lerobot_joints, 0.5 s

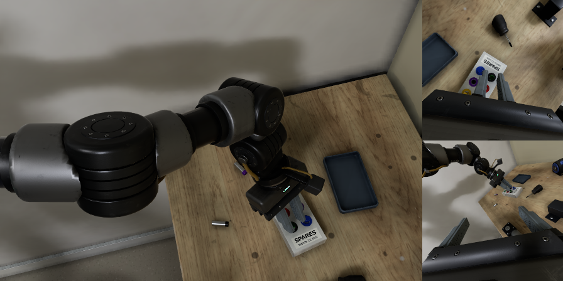R joints 35 49 -35 120 -45 5 -95, 492 -130 218, 28 91 -30, 85 -38 -35, 110. L joints 91 -19 123 59 69 -10 -14, 684 153 67, 23 -41 -88, -87 -50 0, 21. Torso joints 797. Camera 536 -90 855, 4 50 -87, 97 -21 -8
{"right_j1.pos": 35.0, "right_j2.pos": 49.2, "right_j3.pos": -34.6, "right_j4.pos": 120.1, "right_j5.pos": -45.4, "right_j6.pos": 4.8, "right_j7.pos": -95.0, "right_grip.pos": 100, "left_j1.pos": 90.9, "left_j2.pos": -18.9, "left_j3.pos": 122.8, "left_j4.pos": 59.0, "left_j5.pos": 68.5, "left_j6.pos": -10.4, "left_j7.pos": -13.9, "left_grip.pos": 19, "t1.pos": 796.5}

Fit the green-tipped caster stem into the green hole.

{"right_j1.pos": 35.0, "right_j2.pos": 49.2, "right_j3.pos": -34.6, "right_j4.pos": 120.1, "right_j5.pos": -45.4, "right_j6.pos": 4.8, "right_j7.pos": -95.0, "right_grip.pos": 100, "left_j1.pos": 90.0, "left_j2.pos": -18.9, "left_j3.pos": 122.8, "left_j4.pos": 59.0, "left_j5.pos": 68.0, "left_j6.pos": -11.0, "left_j7.pos": -14.2, "left_grip.pos": 19, "t1.pos": 796.5}
